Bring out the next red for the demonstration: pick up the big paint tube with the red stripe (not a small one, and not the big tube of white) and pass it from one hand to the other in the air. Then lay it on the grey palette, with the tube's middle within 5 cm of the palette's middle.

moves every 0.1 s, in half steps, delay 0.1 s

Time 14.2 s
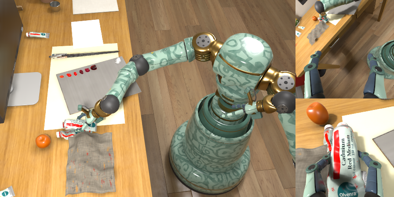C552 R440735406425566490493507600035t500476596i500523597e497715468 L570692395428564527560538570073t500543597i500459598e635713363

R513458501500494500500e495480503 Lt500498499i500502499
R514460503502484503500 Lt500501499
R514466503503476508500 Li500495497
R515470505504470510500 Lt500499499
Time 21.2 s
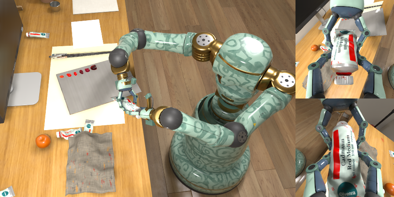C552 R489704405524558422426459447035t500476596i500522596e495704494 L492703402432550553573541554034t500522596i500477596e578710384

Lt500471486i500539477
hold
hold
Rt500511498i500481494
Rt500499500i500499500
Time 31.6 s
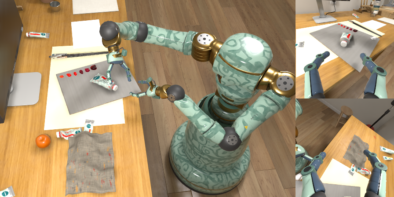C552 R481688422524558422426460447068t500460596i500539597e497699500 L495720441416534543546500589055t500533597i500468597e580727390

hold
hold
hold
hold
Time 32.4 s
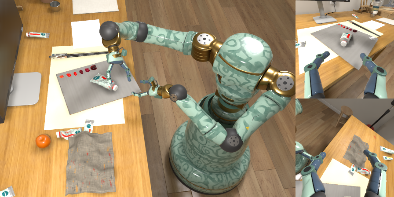C552 R481688422524558422426460447068t500460596i500539597e497699500 L496720441416534543546500589055t500533597i500468597e581727389

hold
hold
hold
hold
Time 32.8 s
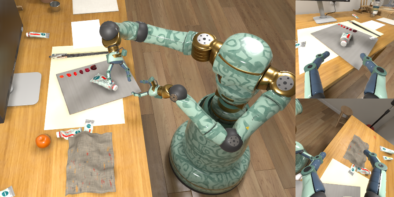C552 R481688422524558422426460447068t500460596i500539597e497699500 L496720441416534543546500589055t500533597i500468597e581727389

done
